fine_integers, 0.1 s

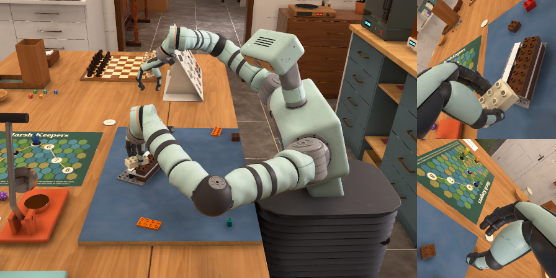R 593 -200 240, 0 0 -100, 98 -17 0, 39, tips 13 13 105, 21 65 105, 5 65 105. L 609 96 128, 0 1 -100, -56 83 1, 25, tips 14 -20 104, 19 -58 105, 6 -58 105. Base. Camera 442 1098 775, -4 -87 -50, -100 3 3
59324,-20000,24023,24049,20189,14,3924,1296,1324,10461,2055,6507,10510,512,6510,10545,60909,9585,12839,9160,-30041,-180,2540,1359,-1971,10444,1928,-5775,10526,634,-5767,10490,0,0,0

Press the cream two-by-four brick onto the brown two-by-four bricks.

59321,-19980,24029,24048,20191,19,3910,1290,1254,10460,2053,6549,10507,508,6510,10542,60168,7144,12682,11372,-29274,-108,1080,1729,-5162,9144,1774,-4098,9944,500,-4191,9843,1,-2,0
